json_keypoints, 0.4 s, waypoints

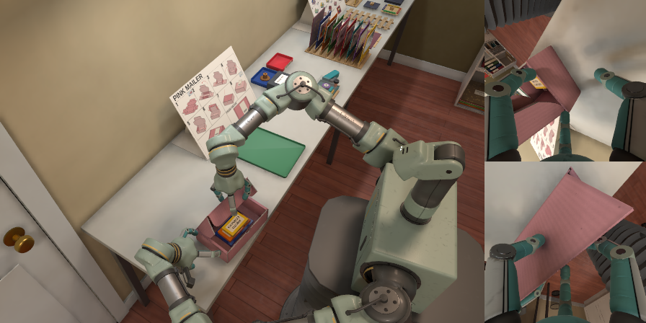R 498 -36 156, -12 1 -99, -99 7 12, 65, tips 0 -44 147, 33 23 147, -33 19 146. L 548 118 69, -21 -58 -79, 27 74 -62, 101, tips 0 58 146, 50 -29 146, -51 -30 147. Base. Camera 228 570 1105, 24 -62 -75, -93 -36 0
{"right": {"points": [512.6, -37.3, 274.9, 539.9, -39.2, 150.6, 455.6, -33.5, 161.1], "thumb": [0.0, -44.1, 146.9], "index": [32.8, 22.9, 146.9], "middle": [-32.6, 18.8, 146.2]}, "left": {"points": [573.3, 187.6, 163.1, 564.2, 162.5, 31.5, 531.4, 73.4, 106.1], "thumb": [0.0, 58.2, 146.5], "index": [50.4, -29.1, 146.4], "middle": [-50.9, -29.6, 146.6]}, "base": [0.0, 0.0, 0.000]}

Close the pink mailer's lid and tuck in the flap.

{"right": {"points": [511.8, -36.7, 275.5, 538.2, -38.3, 151.4, 456.6, -32.8, 161.3], "thumb": [0.0, -41.6, 146.6], "index": [33.5, 19.6, 146.8], "middle": [-32.8, 18.8, 146.1]}, "left": {"points": [572.8, 183.8, 162.9, 563.9, 159.6, 30.8, 530.3, 69.6, 105.8], "thumb": [0.0, 58.3, 146.4], "index": [50.6, -29.3, 146.4], "middle": [-50.4, -29.4, 146.6]}, "base": [0.3, 0.0, 0.000]}
